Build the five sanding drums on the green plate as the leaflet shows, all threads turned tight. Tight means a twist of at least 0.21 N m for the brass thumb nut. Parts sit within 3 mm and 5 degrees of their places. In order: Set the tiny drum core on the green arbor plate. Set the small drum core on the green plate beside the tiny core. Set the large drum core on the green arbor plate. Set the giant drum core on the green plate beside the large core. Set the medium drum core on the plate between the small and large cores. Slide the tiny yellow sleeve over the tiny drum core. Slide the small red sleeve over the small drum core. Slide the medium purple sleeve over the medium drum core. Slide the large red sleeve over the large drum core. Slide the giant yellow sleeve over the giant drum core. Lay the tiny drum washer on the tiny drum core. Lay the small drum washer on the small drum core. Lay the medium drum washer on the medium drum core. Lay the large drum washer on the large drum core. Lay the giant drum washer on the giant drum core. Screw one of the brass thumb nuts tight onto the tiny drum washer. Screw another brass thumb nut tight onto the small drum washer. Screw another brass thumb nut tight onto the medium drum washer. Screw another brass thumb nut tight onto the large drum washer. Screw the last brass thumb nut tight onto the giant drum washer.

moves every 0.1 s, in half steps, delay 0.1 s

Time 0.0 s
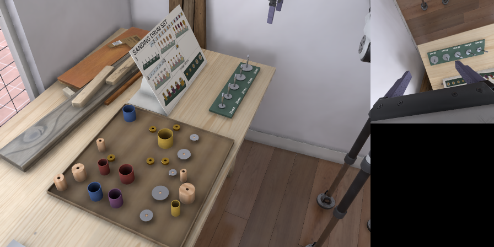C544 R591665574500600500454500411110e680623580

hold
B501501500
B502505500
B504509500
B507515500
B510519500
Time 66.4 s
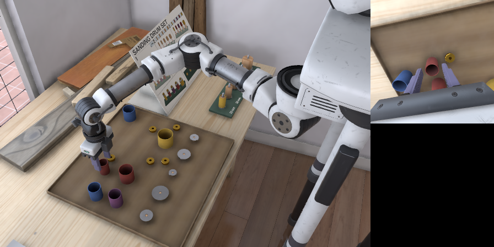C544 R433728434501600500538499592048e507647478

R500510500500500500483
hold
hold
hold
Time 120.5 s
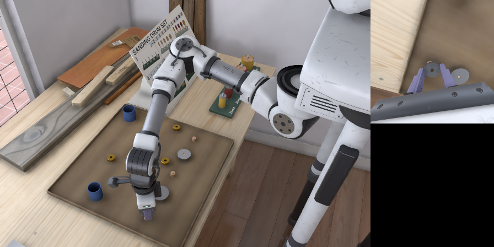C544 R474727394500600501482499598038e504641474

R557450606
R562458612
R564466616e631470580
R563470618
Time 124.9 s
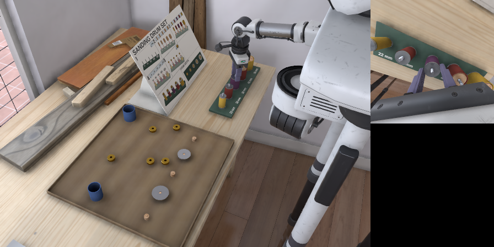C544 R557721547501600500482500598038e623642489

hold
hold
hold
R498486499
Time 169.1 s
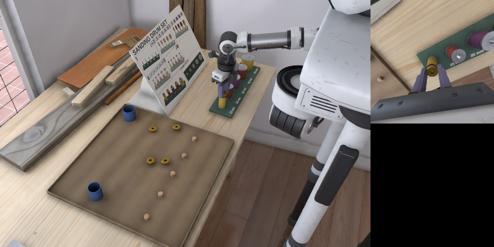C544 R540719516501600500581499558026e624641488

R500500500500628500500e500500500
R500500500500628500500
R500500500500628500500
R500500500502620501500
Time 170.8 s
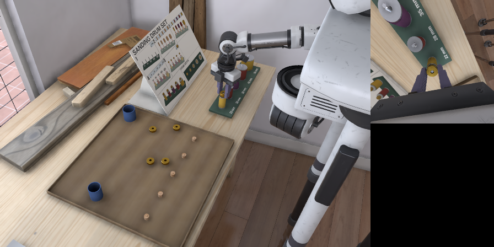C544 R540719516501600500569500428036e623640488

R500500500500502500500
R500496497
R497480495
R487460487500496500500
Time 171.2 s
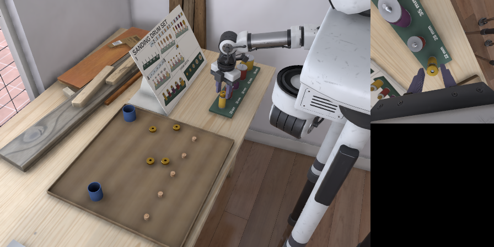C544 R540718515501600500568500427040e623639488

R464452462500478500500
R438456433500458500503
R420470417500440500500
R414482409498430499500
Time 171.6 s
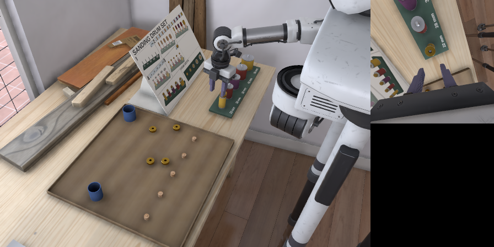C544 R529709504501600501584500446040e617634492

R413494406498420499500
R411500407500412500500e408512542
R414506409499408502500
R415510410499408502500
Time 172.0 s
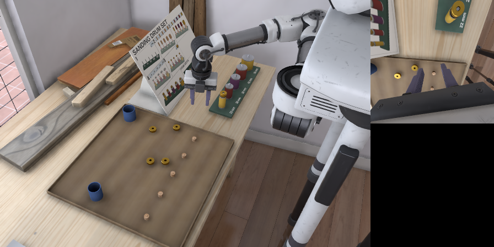C544 R511709485501600501600499504043e598636500

R418514413498410499500
R418518413500408500500
R416524413499408502500
R414528412499410502500
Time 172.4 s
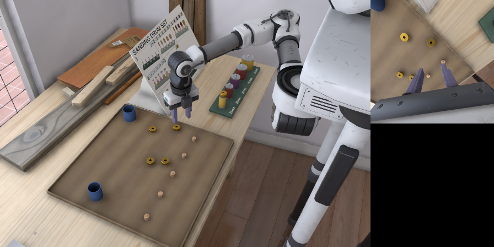C544 R496711470501600501582498557043e581638504

R415534410499416502500
R417540412500422500500
R425552421500434500500e384542480
R435558434499446502500
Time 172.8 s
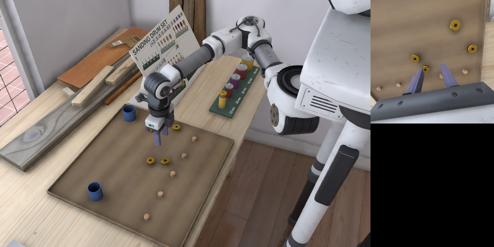C544 R477720450501600501532498595043e548645502

R459556455499466502500
R477544477499482502500
R492526494
hold
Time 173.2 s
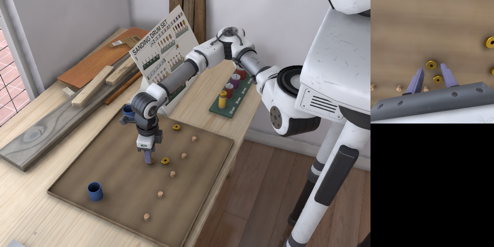C544 R471729444501600501516499599043e539650499

R500500500
hold
R500500500
R500512500
R500524500
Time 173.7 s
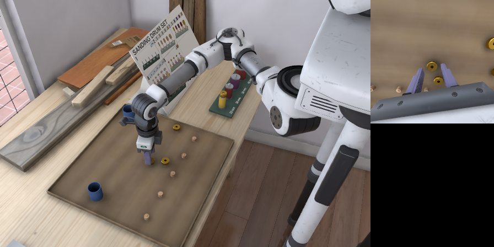C544 R471731444501600500516499599043e539652499

R501530498
R502526501500500500490
R502518501
R500508500500500500460
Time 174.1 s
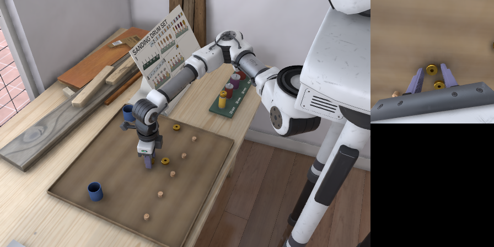C544 R471735444501600500516499599043e538654499

R498502499500500500460
R500500500500500500467
hold
R500496500
R502478504
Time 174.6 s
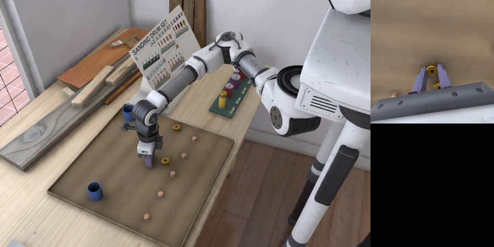C544 R471736444501600500516500599026e538654499

R510456513500496500500
R532440538500480500500
R556436564500460500500
R574442584500442500500
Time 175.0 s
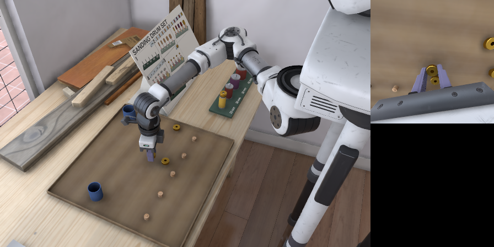C544 R475727449500600501507499600026e548647502

R581452591500428500500
R582460593500418500500e632472510
R583466596500412500500e634480501
R584472594501408498500e626486492
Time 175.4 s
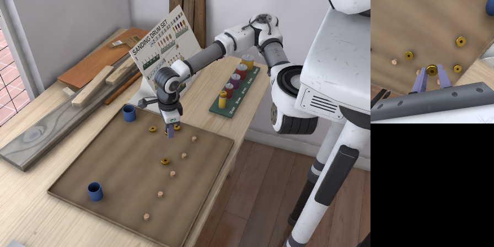C544 R490718465500600500464500593026e568641505

R581474594501406498500e615484483
R579478590501404498500
R578480592500404500500
R579484590500404500500
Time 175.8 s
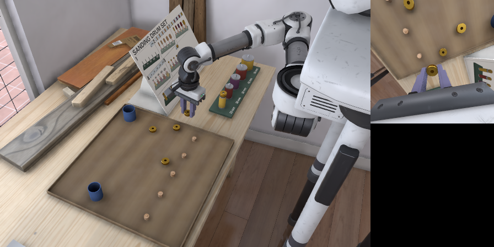C544 R506713483500600500415500553026e593638502

R581486591500404500500
R583488596500404500500
R586490598501406498500
R587494599501412498500
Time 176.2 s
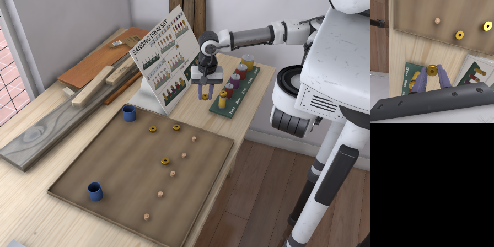C544 R525709505500600500402500481026e616639493

R586498598500418500500
R583506596500430500500
R574514587503444500500
R553524562503464500500
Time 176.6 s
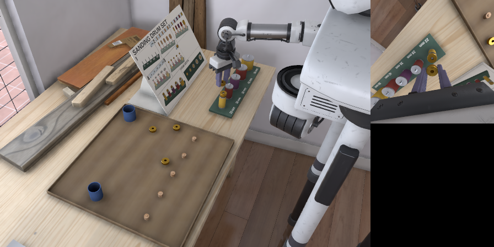C544 R541709522500600499422499437026e624641488

R528528535501482498500
R510520513
R503508502500498500500
R500500500
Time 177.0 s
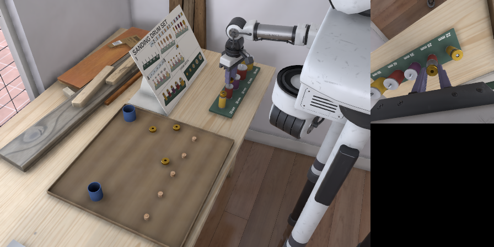C544 R548714531501600500434500425026e626644487

hold
hold
hold
R498502499
R497506500
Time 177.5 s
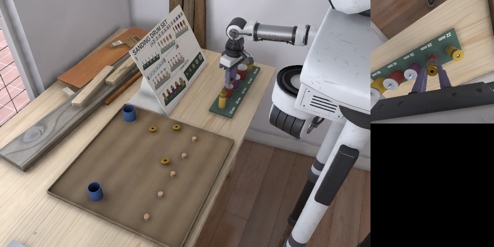C544 R548714531500600500434500425026e626644487

R497512500501500498500
R499516502
R500516500
R500516500
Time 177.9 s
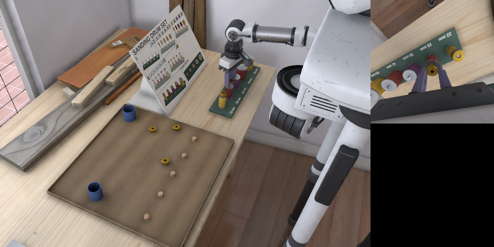C544 R548716531501600500434501425026e625645487

hold
hold
R499500502
hold
R499500502500508500500
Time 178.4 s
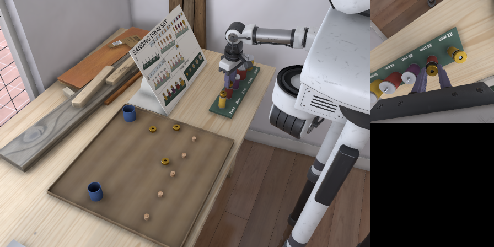C544 R548718531501600500434501425026e626646488

R499500502502548501500
R499500502502594501500e500506500
R499500502502620501500
R499500502502626501500
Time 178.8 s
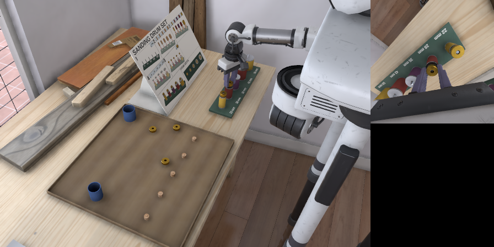C544 R548718531501600500409501459026e626646487

R499500502502626501500
R499500502502626501500
R499500502502626501500
R499500502502626501500
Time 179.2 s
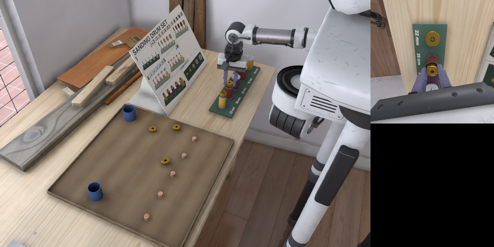C544 R548718531501600500406501533026e626645488

R499500502502626501500e500502500
R499500502502626501500
R499500502503626500500
R499500502503626500500
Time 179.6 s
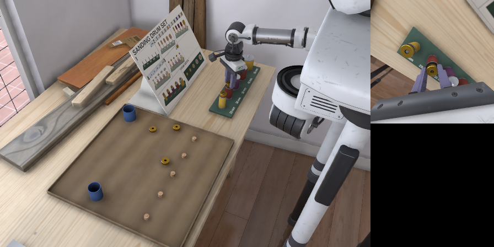C544 R548718531501600500476500597026e625645488

R499500502503626500500
R499500502502626501500
R499500502503626500500e500500500
R499500502503626500500
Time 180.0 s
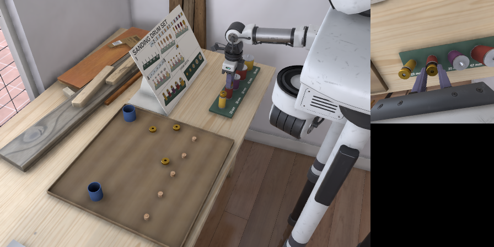C544 R548718531501600500550500587026e625644488

R499500502503626500500
R499500502503626500500
R499500502503626500500
R499500502501626498500e500496500
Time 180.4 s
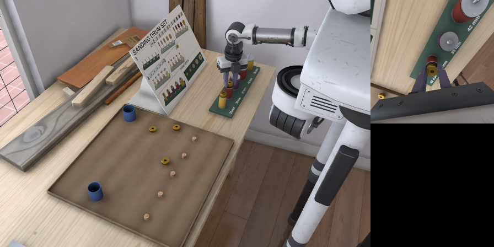C544 R548718531501600500600499506026e625643488

R499500502500626500500
R499500502500626500500
R499500502501626498500
R499500502500626500500e500498500
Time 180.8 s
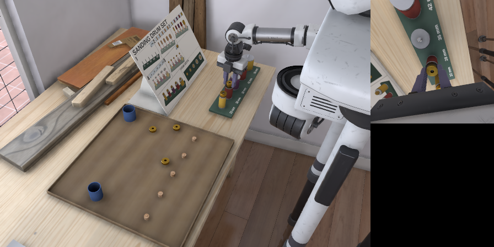C544 R548718531501600500568499427026e625642488

R499500502500626500500
R499500502500618500510
R499500502500578500509
hold
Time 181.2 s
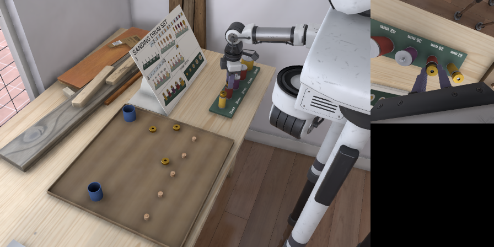C544 R548718531501600500500500400026e625641488

R499500502500506500500
hold
hold
R500500500500492500500
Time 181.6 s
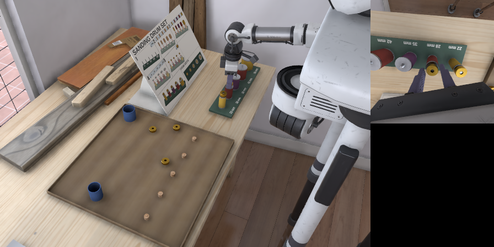C544 R548718531501600500485500401036e624641488

R501500498500450500500
R501500498500404500500
R502500501500380500500
R502500501500374500500e503512500
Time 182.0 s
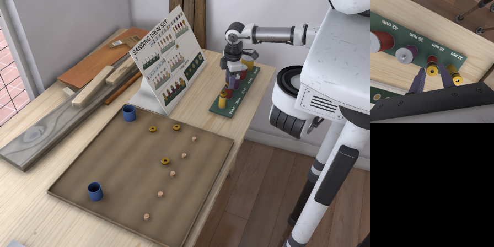C544 R548718531501600500528500404035e625641488

R500500500500374500500
R501500498500374500500
R500500500500374500500
R500500500500372500500
